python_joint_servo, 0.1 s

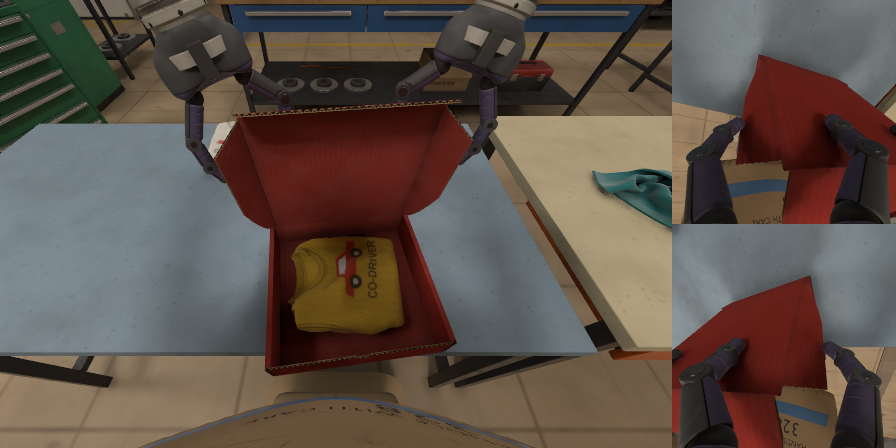R joints 143 10 -136 78 -45 69 -87, 422 -132 268, -14 27 -95, -25 -94 -23, 93, tips 0 -55 146, 0 54 147. L joints 145 14 -125 91 -47 57 -65, 393 105 269, -7 -27 -96, 45 -86 21, 96, tips 0 57 146, 0 -55 147. Torso joints 422. Base. Head 0 52. Camera 105 0 484, 61 0 -79, 0 -100 0
right.servo_j([2.501, 0.169, -2.371, 1.364, -0.777, 1.201, -1.512])
right.gripper.move(0.093)
right.move_thumb(0.000, -0.055, 0.146)
right.move_index(0.000, 0.054, 0.147)
left.servo_j([2.538, 0.250, -2.182, 1.584, -0.822, 0.997, -1.133])
left.gripper.move(0.096)
left.move_thumb(0.000, 0.057, 0.146)
left.move_index(0.000, -0.055, 0.147)
torso.move(0.422)
base.move(0.000, 0.000, 0.000)
head.move(-0.001, 0.907)

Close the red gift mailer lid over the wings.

right.servo_j([2.522, 0.114, -2.398, 1.342, -0.783, 1.229, -1.526])
right.gripper.move(0.100)
right.move_thumb(0.000, -0.060, 0.146)
right.move_index(0.000, 0.057, 0.147)
left.servo_j([2.557, 0.206, -2.189, 1.563, -0.837, 1.018, -1.140])
left.gripper.move(0.101)
left.move_thumb(0.000, 0.060, 0.146)
left.move_index(0.000, -0.057, 0.147)
